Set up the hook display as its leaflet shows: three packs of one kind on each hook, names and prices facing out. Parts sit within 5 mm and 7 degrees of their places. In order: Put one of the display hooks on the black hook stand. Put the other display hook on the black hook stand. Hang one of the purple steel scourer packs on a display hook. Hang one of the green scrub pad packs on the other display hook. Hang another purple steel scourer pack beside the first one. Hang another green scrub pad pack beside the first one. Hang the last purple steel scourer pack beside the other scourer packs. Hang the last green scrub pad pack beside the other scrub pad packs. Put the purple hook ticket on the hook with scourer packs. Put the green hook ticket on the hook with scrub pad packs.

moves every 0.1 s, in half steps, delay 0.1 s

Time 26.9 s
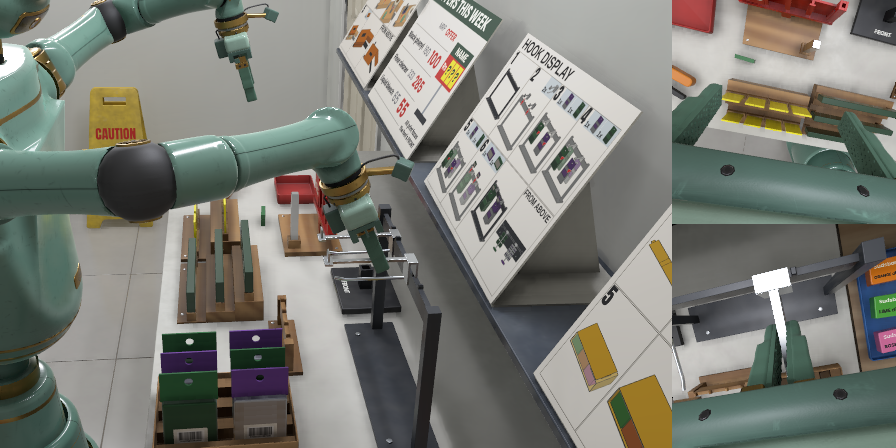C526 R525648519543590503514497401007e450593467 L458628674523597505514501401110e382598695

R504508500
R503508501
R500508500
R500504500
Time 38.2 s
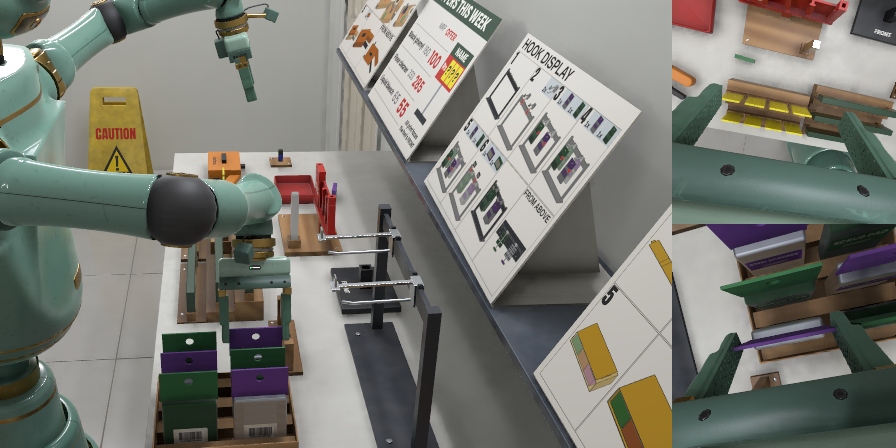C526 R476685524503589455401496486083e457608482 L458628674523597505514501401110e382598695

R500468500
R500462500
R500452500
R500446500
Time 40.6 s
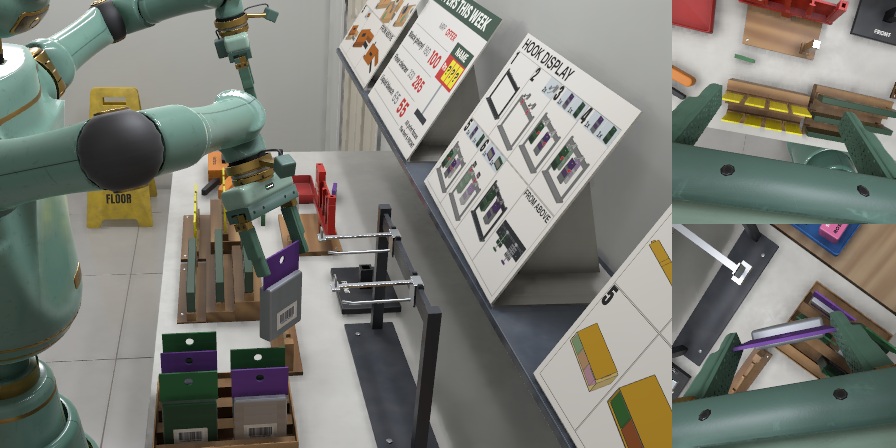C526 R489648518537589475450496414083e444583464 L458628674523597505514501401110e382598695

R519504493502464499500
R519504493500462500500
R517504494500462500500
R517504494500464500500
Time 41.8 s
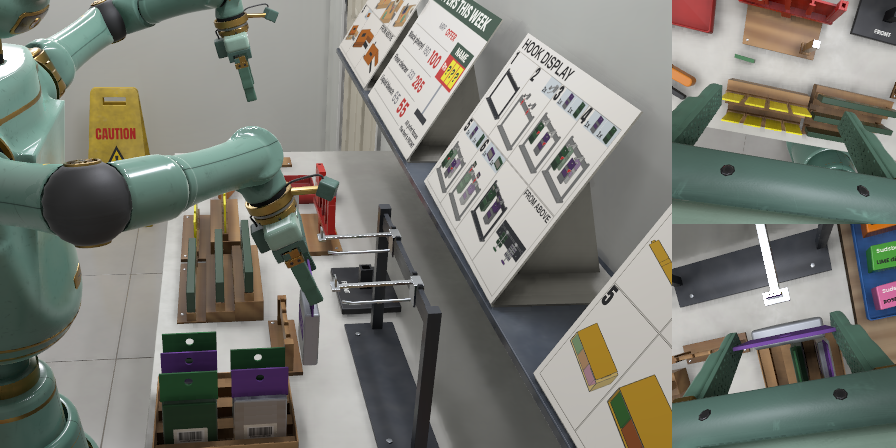C526 R500656515544590503513496401083e439594451 L458628674523597505514501401110e382598695

R507536502
R511528500
R517516500
R522508502
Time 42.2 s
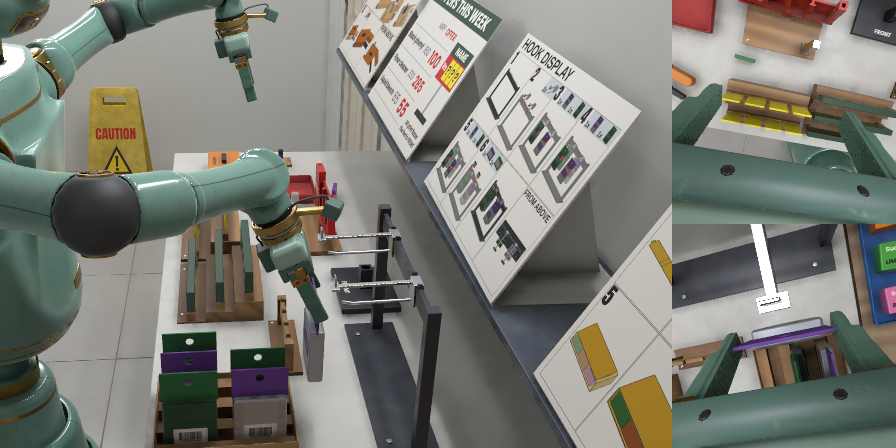C526 R502663515544590503514497401083e441597453 L458628674523597505514501401110e382598695

R527502503
R527500505
R520498503
R513498501
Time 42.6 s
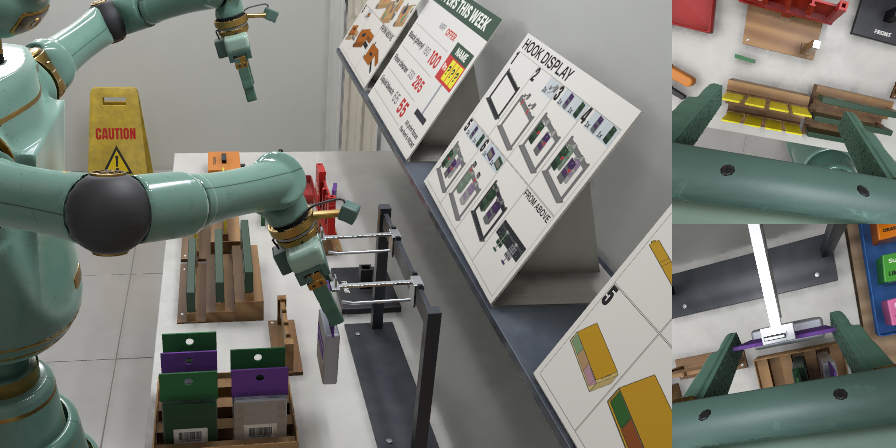C526 R508663516544590503514497401083e444597456 L458628674523597505514501401110e382598695

hold
R500500500
hold
hold
R502498499
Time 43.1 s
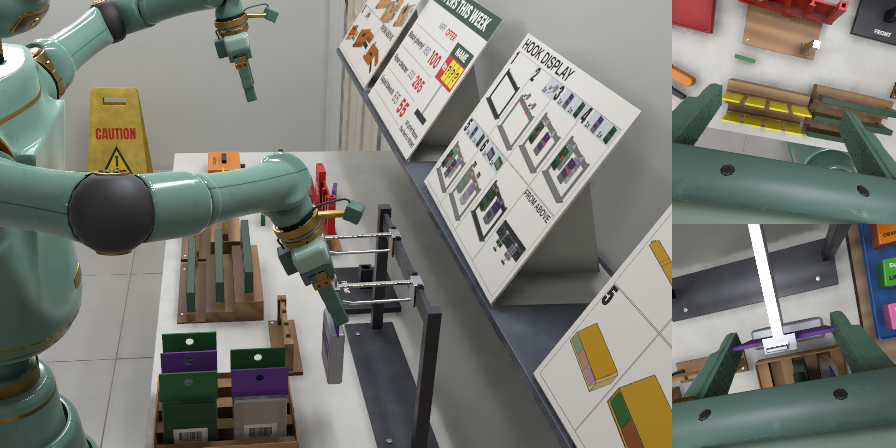C526 R509663516544590503514497401083e444598456 L458628674523597505514501401110e382598695

R506498500
R509498501
R511498502
R511498502
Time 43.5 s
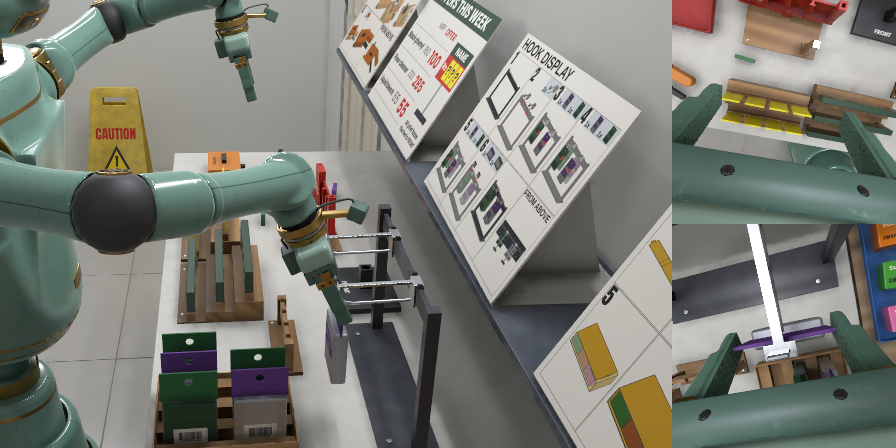C526 R511663516544590503514497401083e445598457 L458628674523597505514501401110e382598695

R511498502501500497500
R511500502
R513502501
R515502501
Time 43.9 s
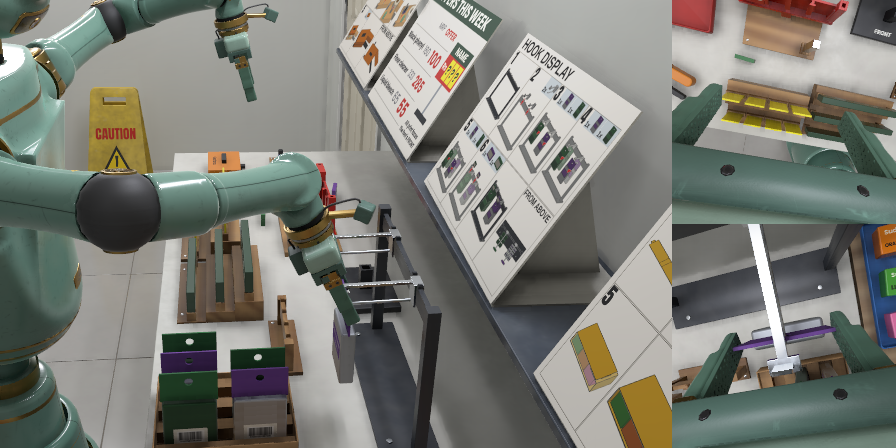C526 R514663516545589503514497401083e446598458 L458628674523597505514501401110e382598695

R516502503
R523500504
R527498505
R530498506
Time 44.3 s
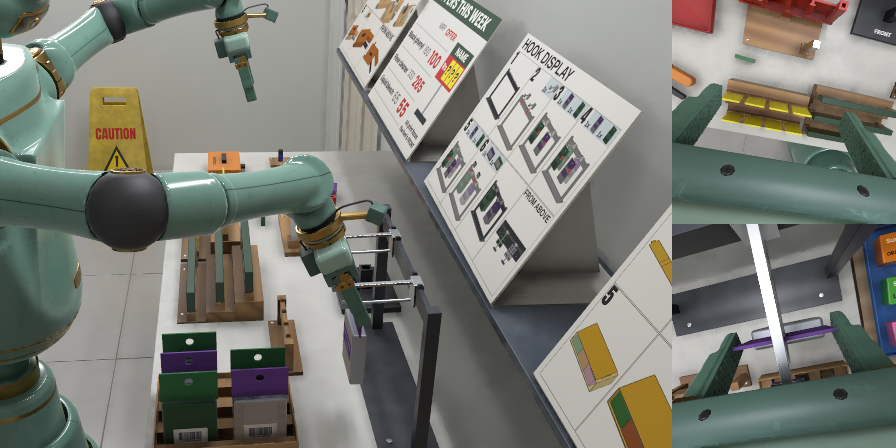C526 R519664517545589503514497401083e448599462 L458628674523597505514501401110e382598695

R530498506
R531496503
R529496504
R529498504
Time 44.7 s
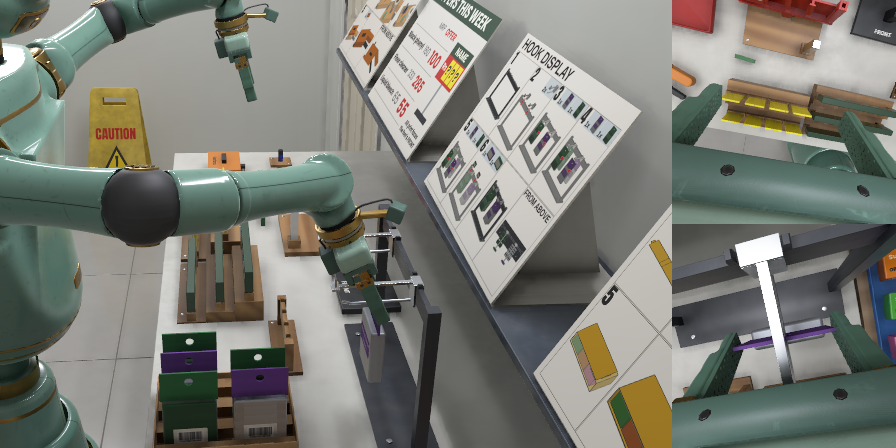C526 R526664518544590504514497401083e451600466 L458628674523597505514502401110e382598695

R529498504
R527498505
R525498503
R515500501
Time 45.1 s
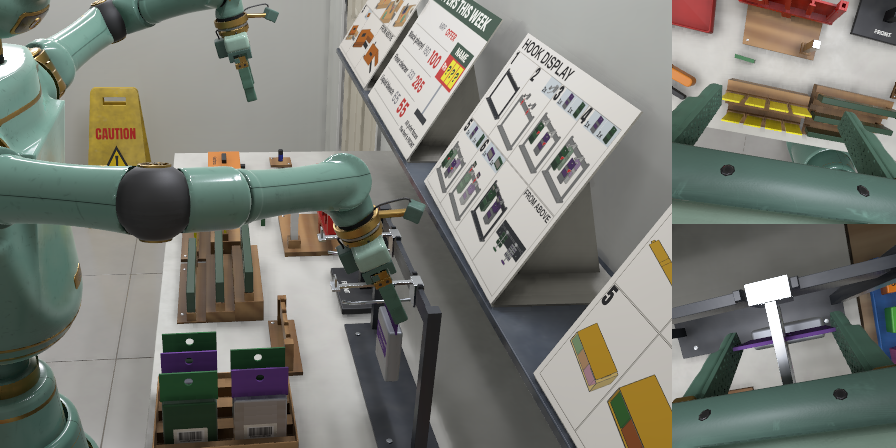C526 R532664519544590503514497401083e453601471 L458628674523597505514502401110e382598695

R508502499
R504502499
R500502500
hold
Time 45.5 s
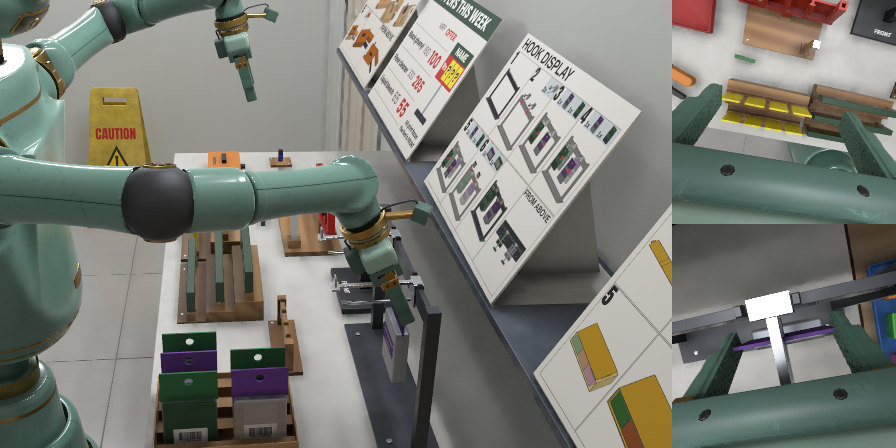C526 R533664519545589504514497401083e453602472 L458628674523597505514501401110e382598695

hold
hold
R500500500500500500514
R500500500500500500510
hold
